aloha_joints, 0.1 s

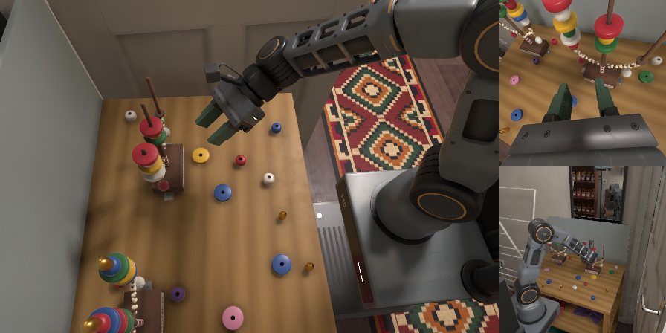R joints 38 14 121 79 49 57, 494 -157 182, 73 38 -57, 46 -89 0, 40. Torso joints 429. Base. Camera 478 187 716, -9 -43 -90, -99 9 6
[0.656, 0.252, 2.115, 1.372, 0.863, 0.992, 0.42, 0.429, 0.000, 0.000, 0.000]

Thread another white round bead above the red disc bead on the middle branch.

[0.702, 0.272, 2.170, 1.255, 0.948, 0.890, 0.42, 0.429, 0.000, 0.000, 0.000]
